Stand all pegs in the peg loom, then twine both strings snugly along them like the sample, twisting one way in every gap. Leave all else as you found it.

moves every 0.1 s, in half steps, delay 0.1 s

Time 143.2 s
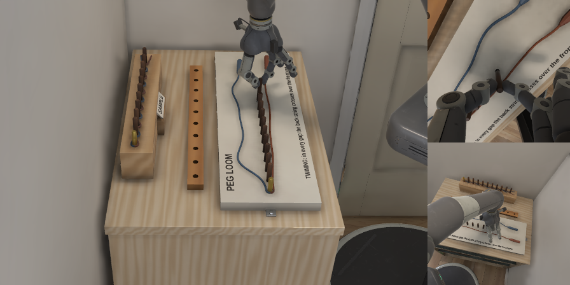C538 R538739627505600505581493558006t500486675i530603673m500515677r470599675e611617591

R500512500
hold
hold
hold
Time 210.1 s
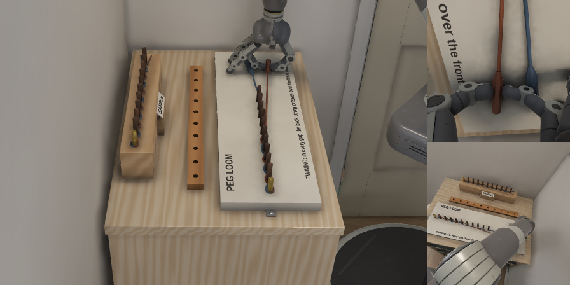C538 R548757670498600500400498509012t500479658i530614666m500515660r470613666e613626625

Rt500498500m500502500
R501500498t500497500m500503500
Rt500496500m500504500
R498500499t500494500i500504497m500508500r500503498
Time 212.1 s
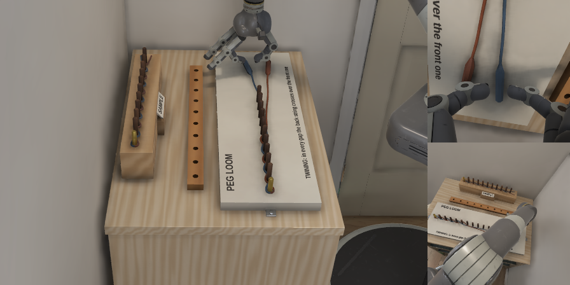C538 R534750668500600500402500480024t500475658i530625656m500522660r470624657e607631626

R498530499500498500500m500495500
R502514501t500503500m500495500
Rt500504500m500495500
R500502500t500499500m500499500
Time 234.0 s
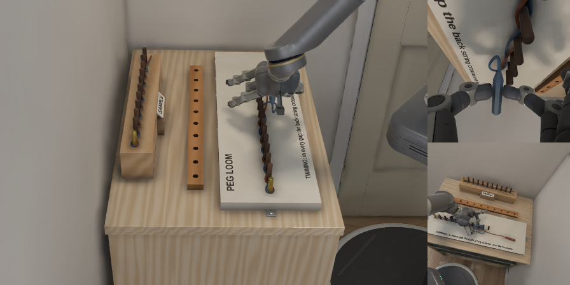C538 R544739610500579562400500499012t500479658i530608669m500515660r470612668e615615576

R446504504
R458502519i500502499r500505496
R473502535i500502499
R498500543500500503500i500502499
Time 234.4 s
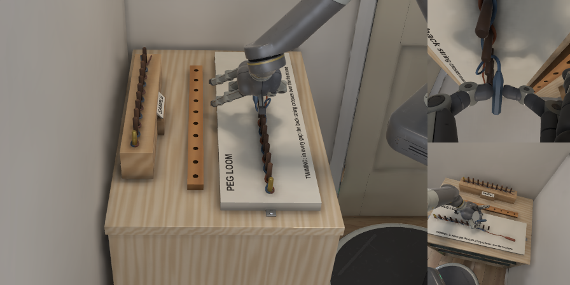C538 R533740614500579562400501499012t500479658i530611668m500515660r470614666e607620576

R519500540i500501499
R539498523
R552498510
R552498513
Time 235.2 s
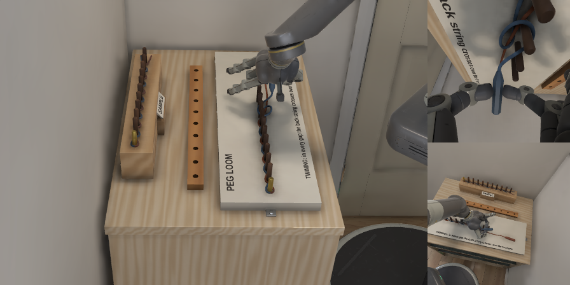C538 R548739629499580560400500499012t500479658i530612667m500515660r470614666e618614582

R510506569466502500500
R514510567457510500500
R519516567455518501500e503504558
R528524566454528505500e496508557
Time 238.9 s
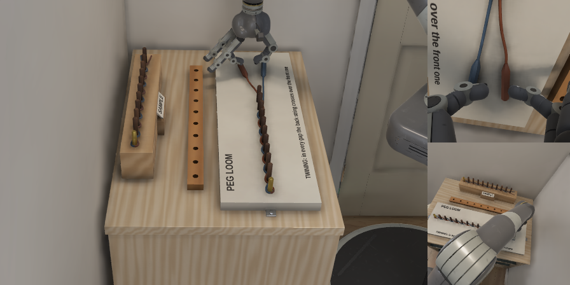C538 R532748665500600500402500480029t500472658i530621661m500525660r470622660e606630622

Rr500504496
hold
R500504500t500505500m500495500r500503497
R494524498
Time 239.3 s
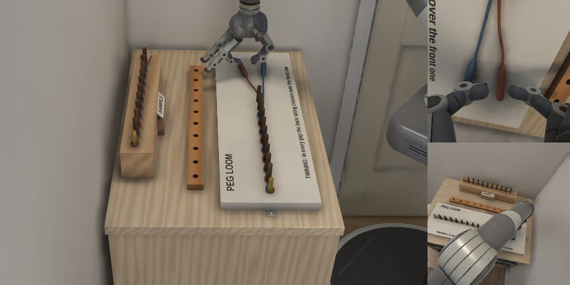C538 R531748665500600500403500477029t500472658i530624657m500525660r470622659e605630622

R490542497t500505500m500495500
R491542498t500504500m500495500
R497530500m500495500
R500514500t500503500m500495500
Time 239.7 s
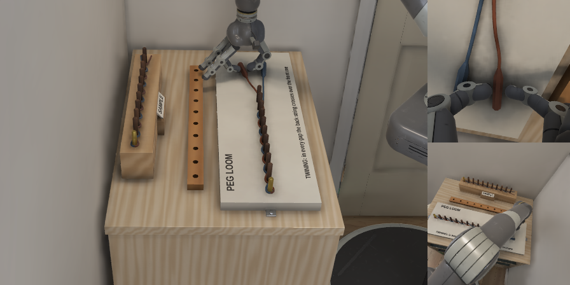C538 R529755664500600500403500477019t500477658i530624657m500520660r470621660e602633623

Rt500504500m500495500
Rt500501500m500498500
Rt500500498i500498502m500497498r500502498
Rt500500498i500494505r500499501
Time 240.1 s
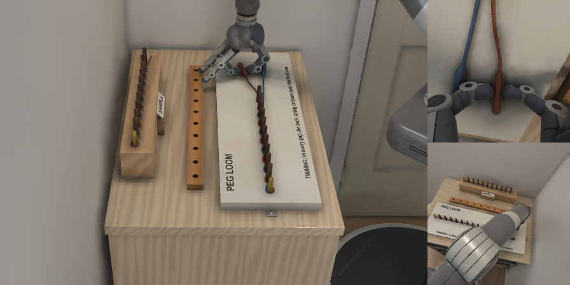C538 R529757664500600500403500477013t500480659i530624657m500516661r470621660e602634624

Rt500502499i500493506m500495498r500497502
R502494501i500492506m500496499r500497502
R501486498i500492506r500497502
R503472490i500492506r500494504
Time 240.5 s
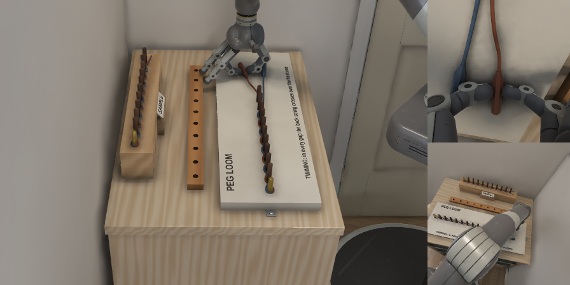C538 R529757664500600500403500477012t500479658i530618662m500515660r470618663e602634624

R511462478503502500500i500493505r500493505
R529454467514510502500
R548452459526518504500i500497502r500495503
R561452450533522505500
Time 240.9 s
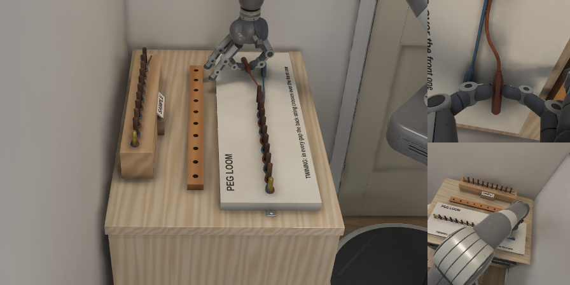C538 R534748659499600507402500482012t500479658i530609669m500515660r470611668e609623613

R567454447536522504500
R559460443537516503500
R548470438540510500500
R542476433538508498500
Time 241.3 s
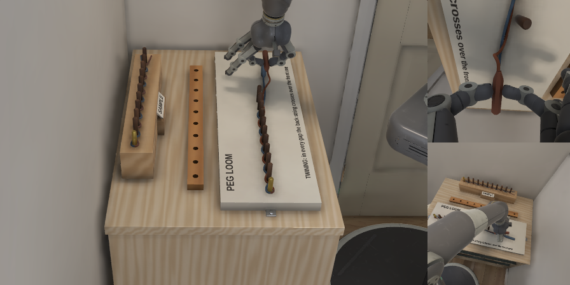C538 R546740649497595530400499495012t500479658i530608669m500515660r470608669e619614597

R534482426538504498500
R524488420538502498500
R499502418530500499500
R474514423517500499500
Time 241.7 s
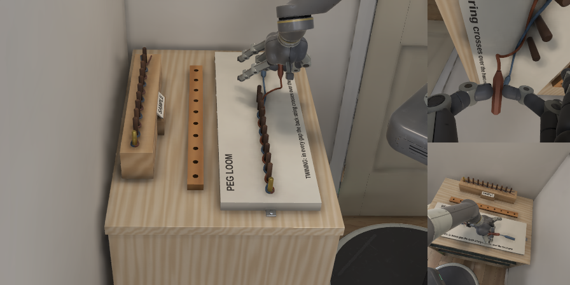C538 R554735634499583555400499499012t500479658i530608669m500515660r470608669e625610584

R467520440
R471518457
R485510477
R494502492
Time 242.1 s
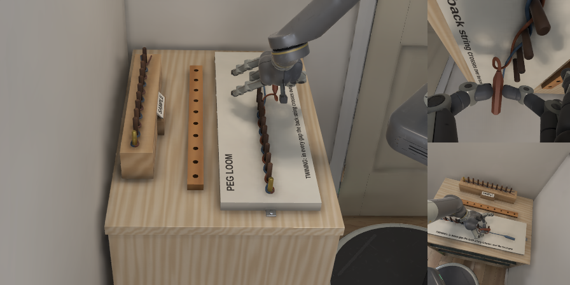C538 R547739620499579562400500499012t500479658i530608669m500515660r470608669e617614577

hold
hold
R480502499
R459504499
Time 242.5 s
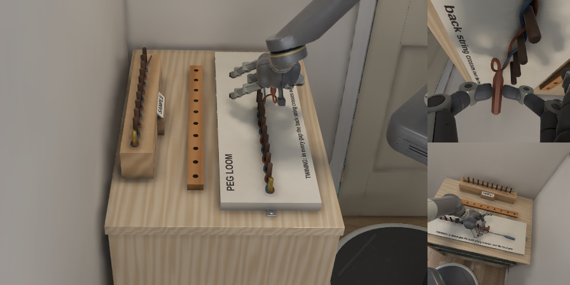C538 R547739620499579561400500499012t500479658i530608669m500515660r470608669e617614577

R445504500i500501499m500497498r500501500
R445504506r500502499
R456502520i500502499
R474502536i500502499r500502499
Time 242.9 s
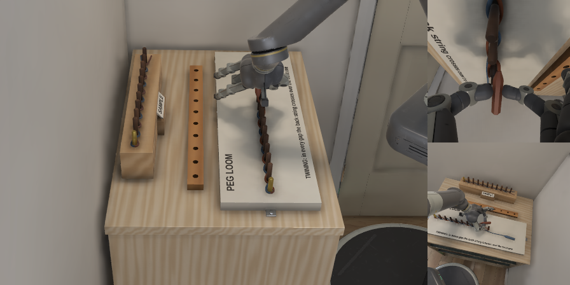C538 R535740620500579561400500499012t500479658i530609669m500515660r470609669e610618577

R498500543i500502499m500497499r500502499
R517498538
R537498524
R552498510i500501499r500501499
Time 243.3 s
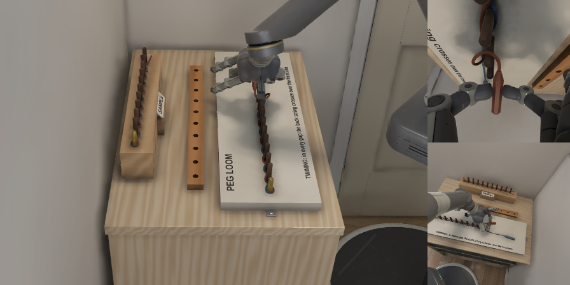C538 R537740629499579561400500499012t500479658i530611668m500515660r470612667e610618580

R552498513
R544498525
R530498544
R519496558496500499500
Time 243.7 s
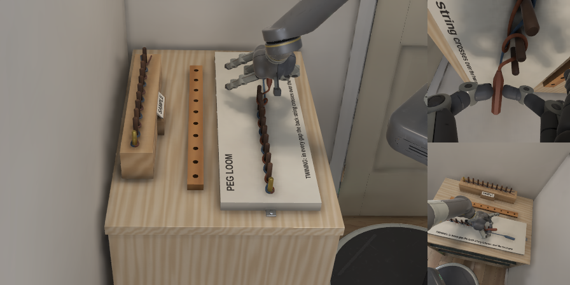C538 R546740633499579561400500499012t500479658i530612667m500515660r470612667e615615581

R511498554483500499500
R509504545470502498500
R512510539460508500500
R514514536453514502500
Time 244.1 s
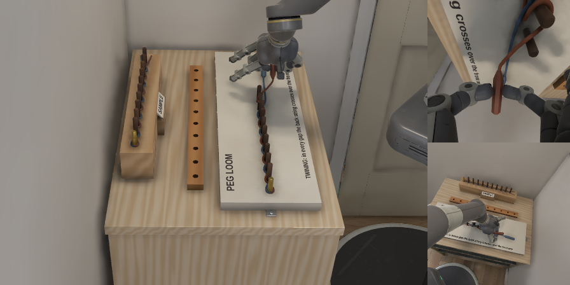C538 R549740644501588548400501500012t500479658i530612667m500515660r470613666e618613588

R523522538451526505500
R537532540454542508500
R541540538458548509500
R538542535464542511500
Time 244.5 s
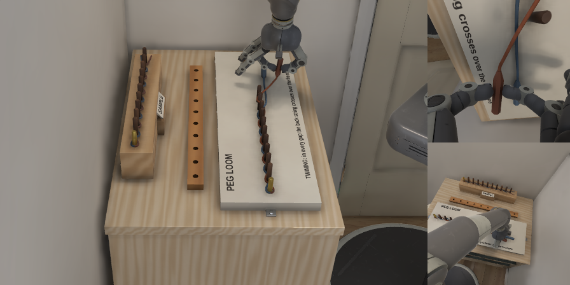C538 R555746651504599516403500524012t500479658i530612667m500515660r470613666e619614601

R530542533475530508500
R518540528488514505500
R500532524496502502500
R486520525500494500500
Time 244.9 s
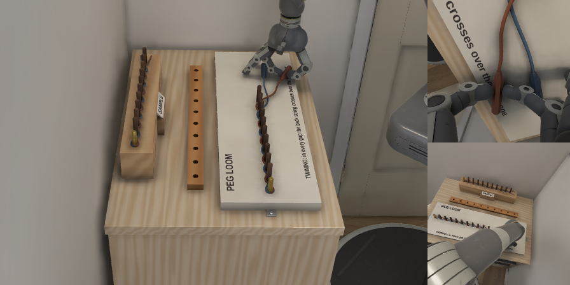C538 R560755658500600500409500540012t500479658i530612667m500515660r470613666e618618613

R471510525500488500500
R459506526500482500500
R449506522500474497500
R446504517500464497500
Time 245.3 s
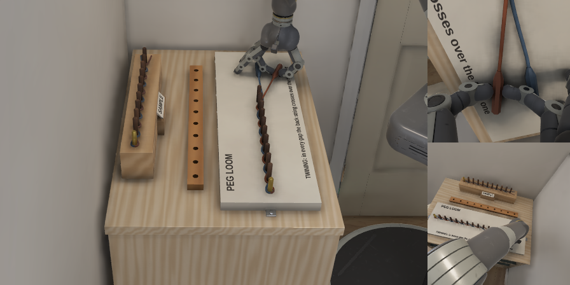C538 R553756663498600500405498530012t500479658i530613666m500515660r470613666e614622618

R460504513500470497500
R487504512500488497500
R503504508500500497500
hold
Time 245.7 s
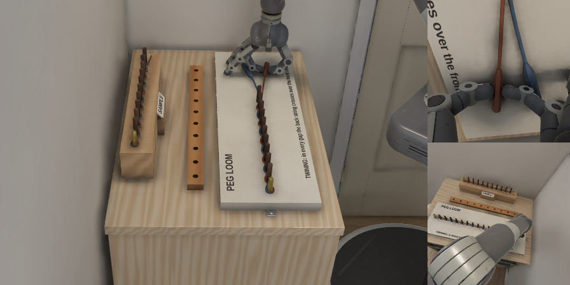C538 R547756666498600500401498515012t500479658i530613666m500515660r470614666e611626622

hold
R503504503
hold
R503504500t500501500i500499500m500499499
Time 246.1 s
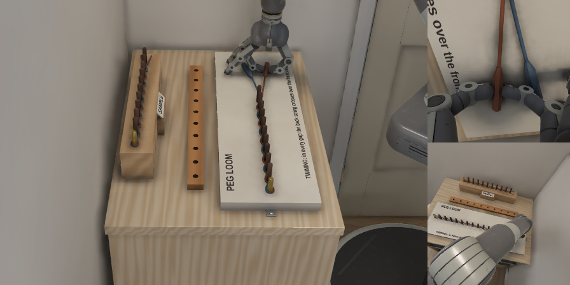C538 R547757667498600500401498515012t500480658i530613666m500515660r470614666e611626622

R501502496t500499500i500499500m500500501r500499500
R502502494t500498500i500500501m500502500r500499500
Rt500497500i500499501m500503500r500500501
R501500496t500496500i500499501m500504500r500499501
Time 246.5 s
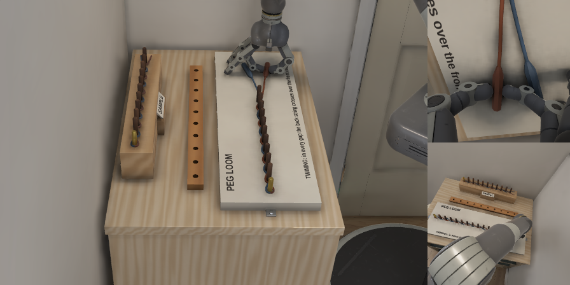C538 R547757666499600500401499516014t500478658i530615665m500516660r470614665e611626621

Rt500493500i500502498m500509500r500502499
R498498499500500497500t500496500i500506496r500505496
R498496499i500507494r500509492
R493486499i500508494r500510492
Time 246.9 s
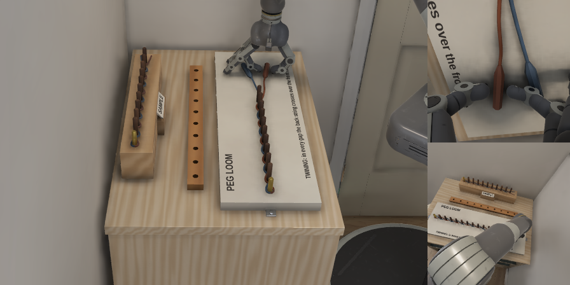C538 R547756666499600500401499516027t500473658i530618663m500523660r470616665e611626621

R487468500500498500500r500505495
R480464499500490500500i500504497r500504497
R473474495498478499500r500505496
R463486494500464500500r500503497
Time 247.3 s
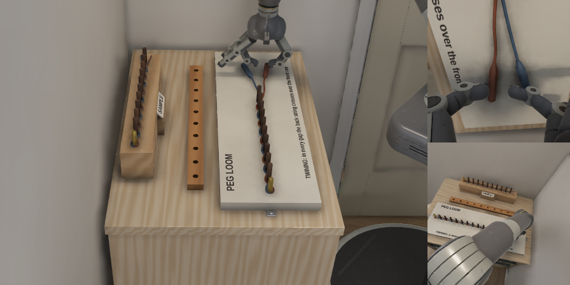C538 R544750666500600500401500510029t500473658i530625657m500525660r470619662e611625620

R456494494501452498500r500505496
R458496493500454500500
R466496494500464500500
R481498497500478500500
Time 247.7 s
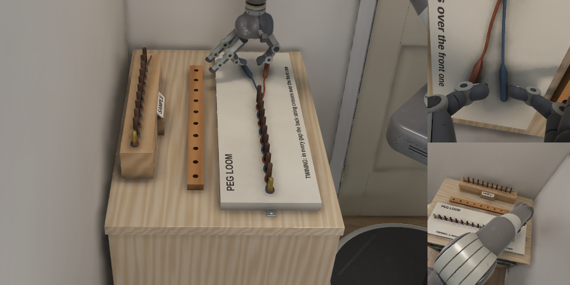C538 R534748664500600500403500475029t500473658i530625657m500525660r470624657e608629622

hold
R499500502
R498500499500500500500
hold
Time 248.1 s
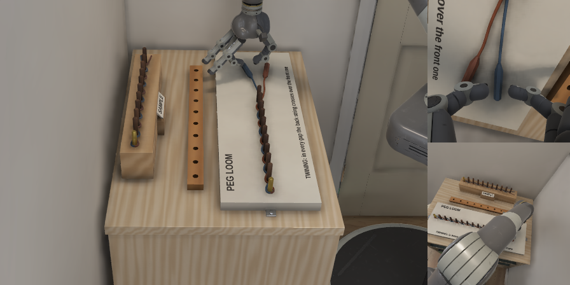C538 R533748664500600500404500471029t500473658i530625657m500525660r470624657e607629623

R498512499500488500500t500505500m500495500
R499534502500470500500
R500546503500470500500m500495500
R499538502500484500500t500504500m500495500
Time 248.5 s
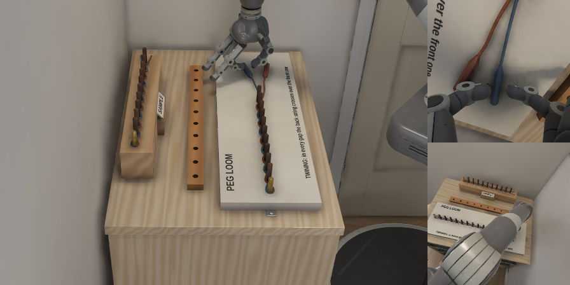C538 R533753664501600500409501458021t500476658i530625657m500521660r470624657e606631624

R500522500m500495500
Rt500503500m500495500
Rt500503500m500495500
Rt500500499m500498499
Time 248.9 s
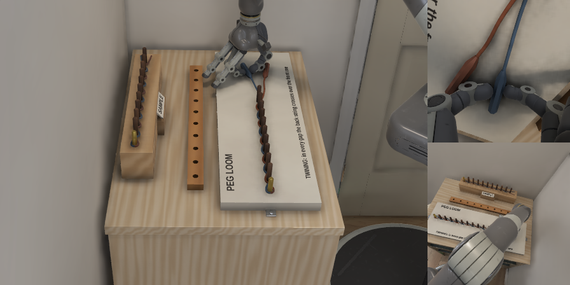C538 R532757664500600500411500454014t500479658i530625657m500516660r470624657e605633626

Rt500500498i500497503m500497498r500496504
Ri500494505r500493506
R503498500t500502499i500493506m500496499r500493506
R502490501i500494505r500494505
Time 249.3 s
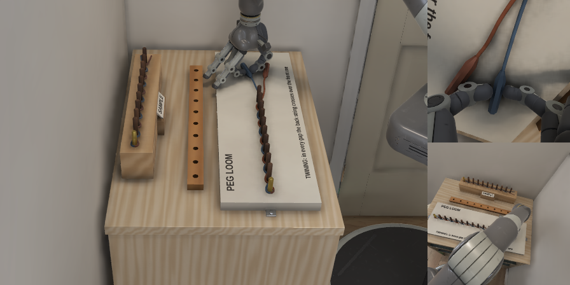C538 R532757664500600500411500454014t500478657i530621660m500516659r470620661e605633626

R504478495502502501500t500503500i500494505r500495504
R507466485
R517460477506510502500
R526460475513522506500
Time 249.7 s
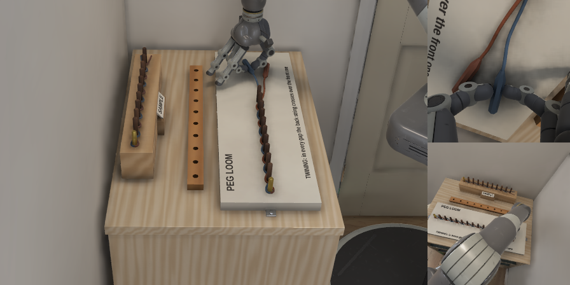C538 R534751662499600502409500458013t500479658i530615665m500515660r470615665e609628622

R536460473522532508500
R544458470528542508500
R547458467532544506500
R544464461537532503500
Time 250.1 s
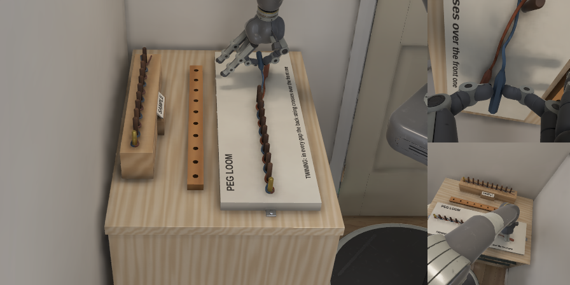C538 R543742655496597522401500486013t500479658i530615665m500515660r470614666e618616605

R543468455541522501500
R542472451541518501500
R534478445541510501500
R519488440538502498500
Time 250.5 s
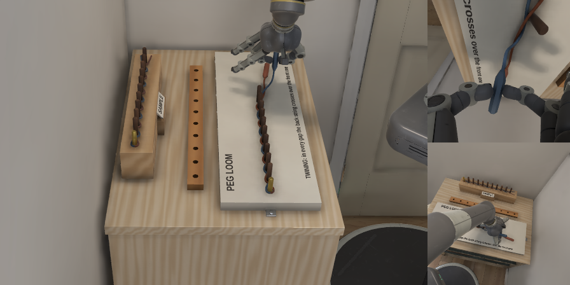C538 R552736647499588547400499499013t500479658i530615665m500515660r470614666e623611592

R495504432528500498500
R473516433515500497500
R466518445507500498500
R473516461
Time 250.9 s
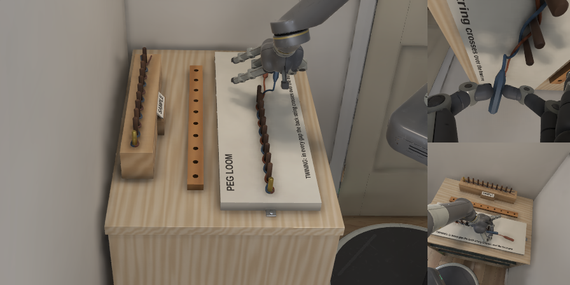C538 R549737633499579561400500499013t500479658i530615665m500515660r470614666e621612583

R487508481
R497502495
hold
hold
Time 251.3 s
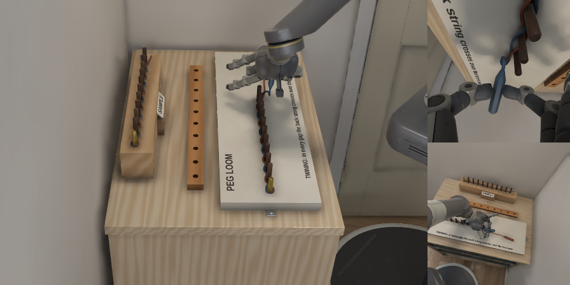C538 R547738629500579562400500499013t500479658i530615665m500515660r470614666e617614581

R480502499
R460504500i500501499m500497498
R448506500t500501499
R445504503r500500499
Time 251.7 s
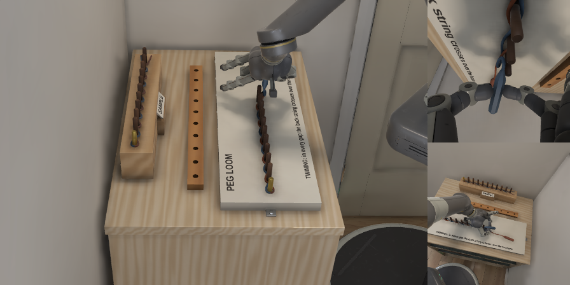C538 R540739629500579562400501499013t500479658i530615665m500515660r470614666e611617581

R453500518i500499500r500501499
R464498533499498502500r500500499
R477496551496498502500i500498501r500498501
R485496558492500501500i500498501
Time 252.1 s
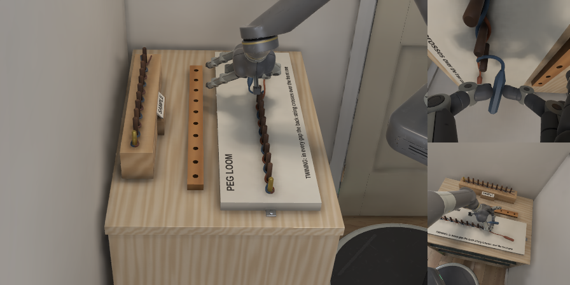C538 R532739634500579561400501499013t500479658i530614666m500515660r470614665e607620582

R490500549480500502500
R493506539467498501500
R497512540459494499500e509500560
R499520544454492498500e502508559
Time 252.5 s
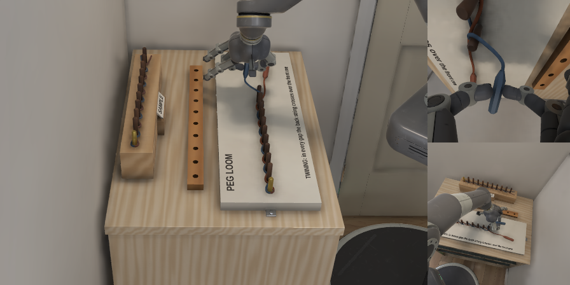C538 R530740644500589546400501498013t500479658i530612667m500515660r470612666e607620591

R499526547454486498500e497516571
R500532550456478496500e494524587
R503538552459476496500
R502542547466482497500
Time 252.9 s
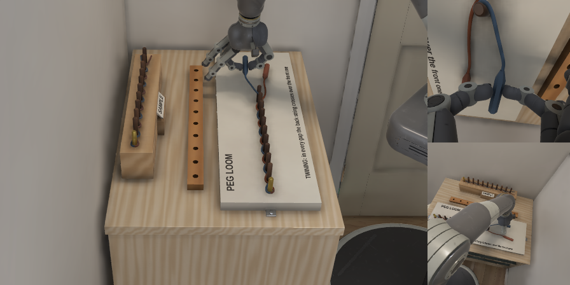C538 R530748655499599512402501483013t500479658i530612667m500515660r470612666e605626612

R503544542476488498500
R501538535487496500500
R501532530
R500518524500504500500
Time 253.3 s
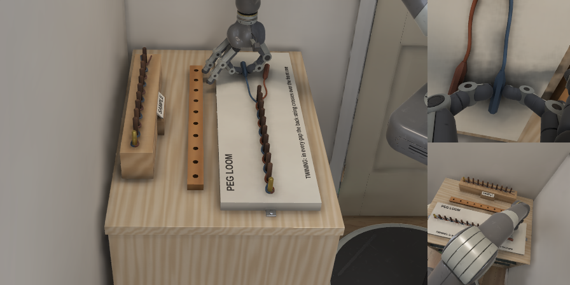C538 R530756663500600500402500478013t500479658i530612667m500515660r470612666e602633623

R500506521
R501500514500504500500
hold
R499500502502500501500
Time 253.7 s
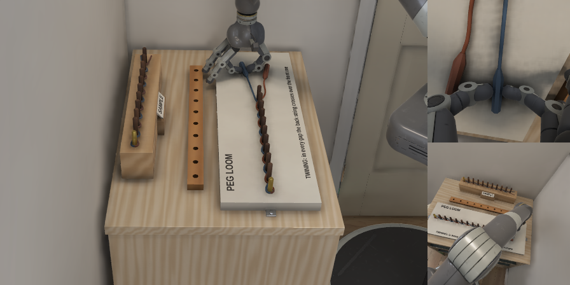C538 R530757666500600500402500480013t500479658i530612667m500515660r470612666e602635625

R500500500
hold
hold
R500500497t500501500i500501500m500498499r500501500
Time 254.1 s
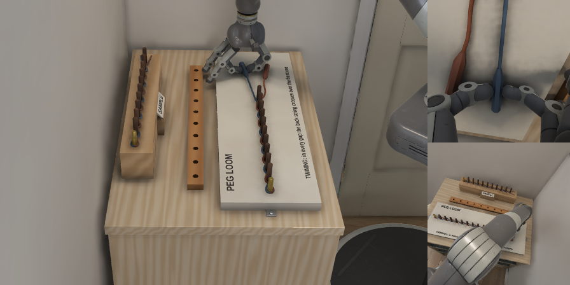C538 R530757666500600500402500480013t500479658i530612667m500515660r470612666e602634624

R498498496m500499500r500501500
R500498497t500499500i500499500m500501500r500499500
Rt500498500i500499500m500502500r500499500
R500498500t500496500m500503500
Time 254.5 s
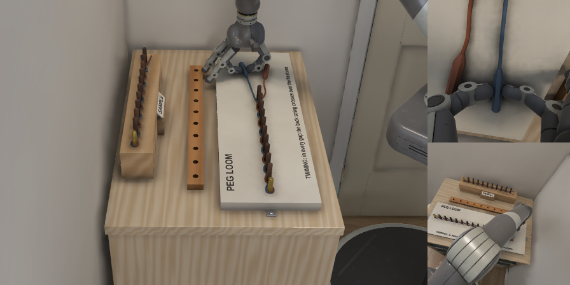C538 R530757666500600501402500480014t500478658i530612667m500516660r470612667e602634624

Rt500495500m500504500
R500496500t500495500i500505497m500508500r500505497
R501490498t500497500i500508494r500508494
R500466497i500509493r500509493
